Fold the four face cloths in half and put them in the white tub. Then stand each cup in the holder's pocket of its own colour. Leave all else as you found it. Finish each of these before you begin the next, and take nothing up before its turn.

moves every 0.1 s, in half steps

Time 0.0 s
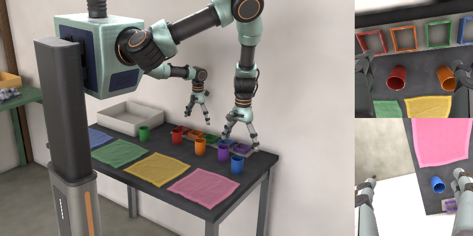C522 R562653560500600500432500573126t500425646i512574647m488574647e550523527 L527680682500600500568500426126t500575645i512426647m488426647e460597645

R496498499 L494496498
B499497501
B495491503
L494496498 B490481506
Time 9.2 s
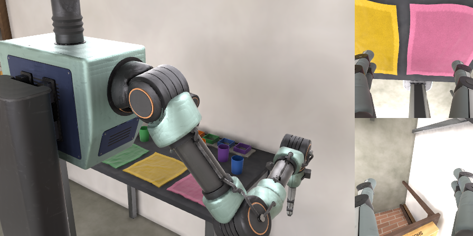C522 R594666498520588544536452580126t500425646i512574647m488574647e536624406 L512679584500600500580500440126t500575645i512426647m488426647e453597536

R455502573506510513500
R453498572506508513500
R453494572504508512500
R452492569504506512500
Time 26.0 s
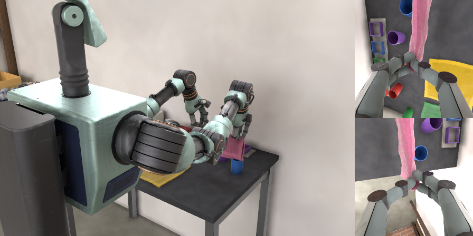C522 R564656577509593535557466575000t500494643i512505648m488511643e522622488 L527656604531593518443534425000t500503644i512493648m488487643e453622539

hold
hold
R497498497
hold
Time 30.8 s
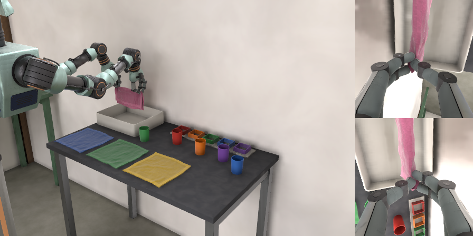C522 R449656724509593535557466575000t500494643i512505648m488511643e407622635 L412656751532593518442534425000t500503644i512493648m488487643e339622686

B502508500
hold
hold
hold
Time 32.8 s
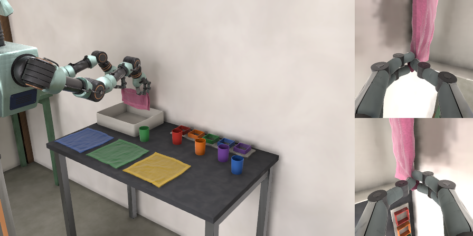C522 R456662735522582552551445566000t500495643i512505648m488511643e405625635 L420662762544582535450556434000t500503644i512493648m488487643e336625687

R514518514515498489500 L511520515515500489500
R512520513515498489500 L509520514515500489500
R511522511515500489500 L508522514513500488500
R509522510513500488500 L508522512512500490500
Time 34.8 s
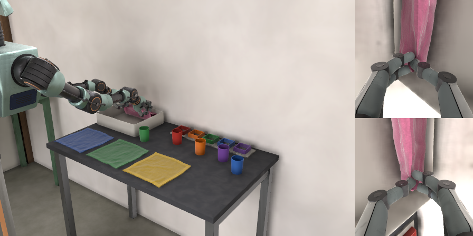C522 R457692736533569565541428555000t500495643i512505648m488511643e401637628 L421692763553569549459572444000t500502644i512493648m488487643e332636681

R483522478492502505500 L481520478493500508500
R485518479492500505500 L483520478493498508500t500473481
R483520476492500505500 L485520479493498508500
R483520476492502505500 L483520478493500508500
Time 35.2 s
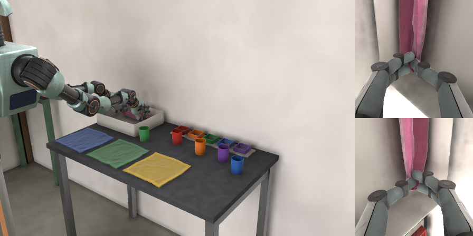C522 R454697732531574560545433559000t500495643i512505648m488511643e399640627 L418697759549574546455567440000t500502644i512493648m488487643e331639679

R483520476490502505500 L481518476493500508500
R485516477490500505500 L483516478493498506500
R485516479492500505500 L485516479493498506500
R488514482492502505500 L488514482493498506500
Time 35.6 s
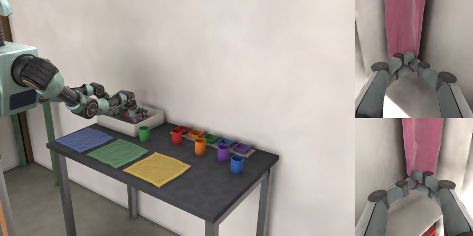C522 R451702728528579555548439563000t500495643i512505648m488511643e397642626 L415702755545579542452561437000t500502644i512493648m488487643e330641677

R489512483492502503500 L487512484493500506500
R489508485494500504500 L486510486493500506500
R489508485494500504500 L487508489496500505500
R492506488495502502500 L490506488496498505500
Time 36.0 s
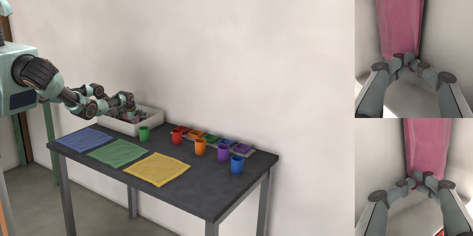C522 R448705725526582550550444566000t500495643i512505648m488511643e397642625 L412705752542582539450556434000t500502644i512493648m488487643e330642676

R494504489 L491504490
R495502492497500501500 L494502493499500502500
hold
L498498499
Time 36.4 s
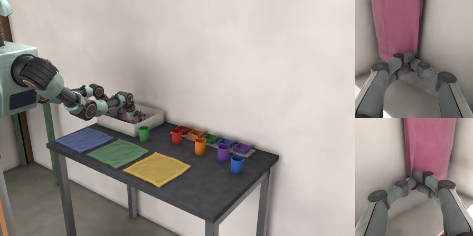C522 R448705724526583549551445567000t500495643i512505648m488511643e396643625 L412706751540583538450555433000t500502644i512493648m488487643e330643675

hold
Ri500472484 Lt500473482
Rt500514491i500484491m500495498 Lt500485490i500518490m500504499
Rt500491500i500507498m500509502 Lt500510499i500495497m500492502
Rt500475502i500524499m500518503 Lt500526501i500479498m500483503
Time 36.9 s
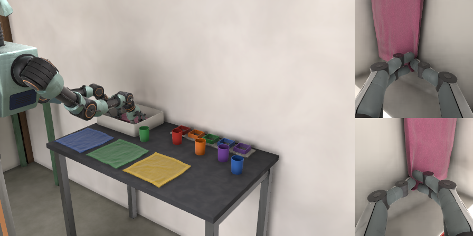C522 R448706724526584548551446567000t500494643i512506647m488513644e396643625 L412706751540583538450555433000t500503643i512493647m488486643e330642676

Rt500472503i500527499m500519503 Lt500531502i500475499m500482503
Rt500473503 L499496497t500527502i500479500m500487502
R495506496t500476502i500509500m500505501 Lt500524502i500491500m500495501
R495510496t500478502i500502500m500501500 Lt500522502
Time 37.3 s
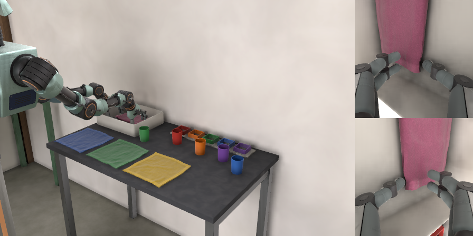C522 R448703724527583549550444566039t500475643i512531646m488531647e396642625 L412704752541583539450556434039t500525643i512469646m488469646e330642676

Rt500479502 Lt500521502
R494514493t500479502 Lt500520503
R492514493t500479502 L495512492t500520503
R492512493 Lt500521503
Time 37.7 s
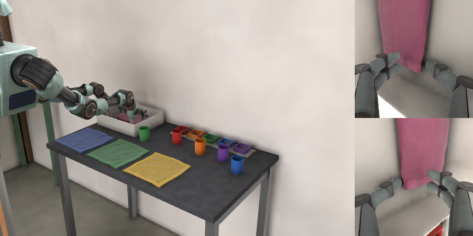C522 R448703724527583549550444566044t500470643i512531646m488531647e396642626 L412703752541583539450556434043t500529643i512469646m488468647e330642676

R492512493t500480503 L495512492
R494510493 L495510492t500520503
R494508493 L495506492
R492504493t500484502 L495502492
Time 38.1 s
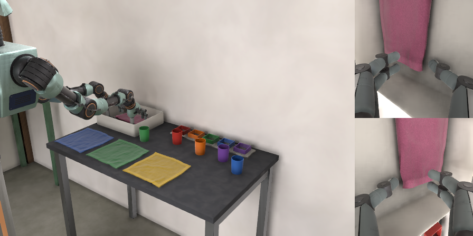C522 R448702724527583549550445566049t500465645i512531646m488531647e396642626 L412702752540583539450556434048t500534645i512469646m488469647e330642676

R492498493 L497498492
R493492495t500488502 L498492493
R495484496t500491501 L498484493t500510501
R496474499t500496501 L498474495t500505501
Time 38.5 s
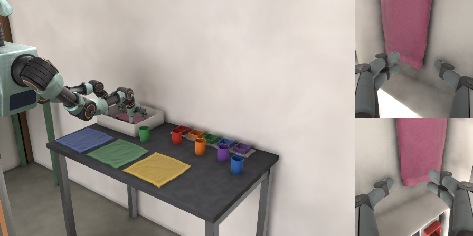C522 R448700723526584548551446567059t500455647i512531646m488531647e395643625 L411700751540584538449554433060t500546647i512469646m488469647e330643675

R496468499t500504500 L500468496500500500500t500498500
R496476499t500512499 L500476496t500488499
R497490497t500513498 Lt500487499
Lt500490499
